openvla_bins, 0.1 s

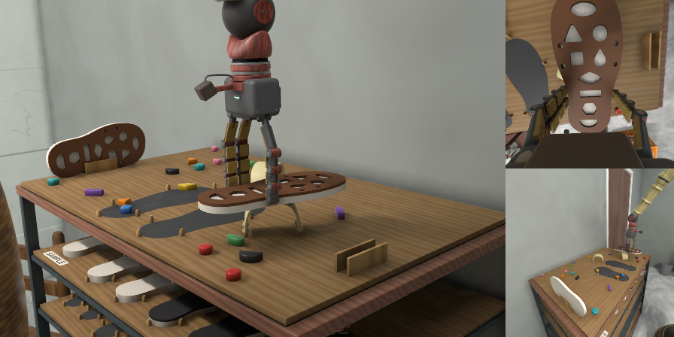R 3 31 957, 3 97 23, 53 18 -83, 92. Base. Camera 369, -3 -97 -24

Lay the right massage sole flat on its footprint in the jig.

114 125 142 128 125 128 150 128 128 128
